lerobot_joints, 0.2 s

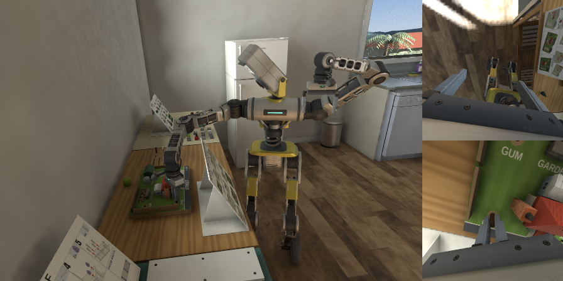R joints 74 58 -83 67 -95 80 50, 500 -440 835, 0 0 -100, -65 -76 0, 11. L joints 155 46 -110 110 141 -103 62, 289 181 1208, 0 0 -100, 0 -100 0, 110. Torso joints 387. Base. Camera 1429 -10 1540, -89 -23 -39, -23 97 -5
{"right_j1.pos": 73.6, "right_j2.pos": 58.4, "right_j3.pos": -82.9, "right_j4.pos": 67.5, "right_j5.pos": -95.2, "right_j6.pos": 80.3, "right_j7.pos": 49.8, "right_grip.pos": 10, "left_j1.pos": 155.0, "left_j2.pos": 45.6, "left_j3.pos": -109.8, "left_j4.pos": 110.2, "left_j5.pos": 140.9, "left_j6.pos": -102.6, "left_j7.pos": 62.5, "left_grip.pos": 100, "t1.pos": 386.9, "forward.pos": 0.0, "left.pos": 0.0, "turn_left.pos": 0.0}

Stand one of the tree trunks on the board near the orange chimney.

{"right_j1.pos": 73.2, "right_j2.pos": 58.1, "right_j3.pos": -83.0, "right_j4.pos": 67.0, "right_j5.pos": -95.2, "right_j6.pos": 79.8, "right_j7.pos": 49.6, "right_grip.pos": 0, "left_j1.pos": 155.1, "left_j2.pos": 45.6, "left_j3.pos": -109.8, "left_j4.pos": 110.2, "left_j5.pos": 140.9, "left_j6.pos": -102.6, "left_j7.pos": 62.5, "left_grip.pos": 100, "t1.pos": 386.9, "forward.pos": 0.0, "left.pos": 0.0, "turn_left.pos": 0.0}
